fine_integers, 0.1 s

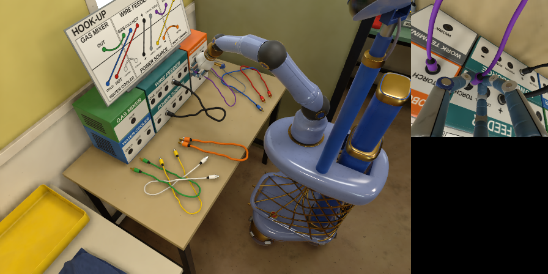R 656 -11 1010, 57 1 -82, -1 100 0, 10, tips 0 -17 149, 5 10 146, -5 9 146. Base. Camera -34 956 1911, 36 -53 -76, -85 -52 -4
65597,-1109,100970,-175,25380,36,972,0,-1689,14856,489,984,14593,-524,933,14643,0,0,0

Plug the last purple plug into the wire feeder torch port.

67172,-1180,100844,-109,25362,40,4075,0,2138,12240,-2618,-1707,11095,2845,-1641,11083,12,-7,-3
